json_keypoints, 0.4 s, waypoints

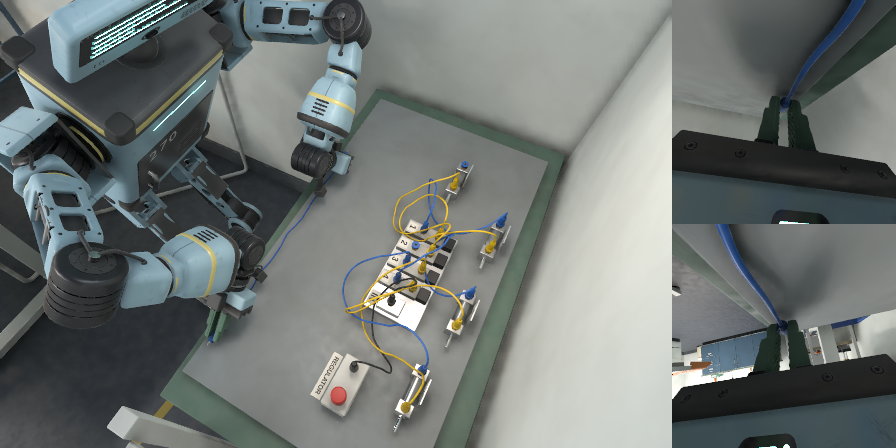R 422 -325 33, 1 -74 -68, 100 -1 2, 11. L 425 244 33, 1 74 -68, -100 0 -1, 11. Base. Camera 798 -427 939, -27 44 -86, 87 49 -1
{"right": {"points": [421.7, -237.0, 114.3, 406.9, -325.3, 32.9, 437.8, -325.6, 33.5]}, "left": {"points": [424.4, 155.5, 114.3, 409.6, 243.8, 32.9, 441.0, 243.8, 33.2]}, "base": [0.0, 0.0, 0.000]}

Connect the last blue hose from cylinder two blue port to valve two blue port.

{"right": {"points": [442.8, -217.8, 214.3, 434.3, -288.3, 117.1, 454.1, -290.5, 119.0]}, "left": {"points": [448.5, 176.7, 208.9, 440.1, 249.5, 113.3, 459.8, 253.3, 116.6]}, "base": [-0.3, -0.5, 0.000]}
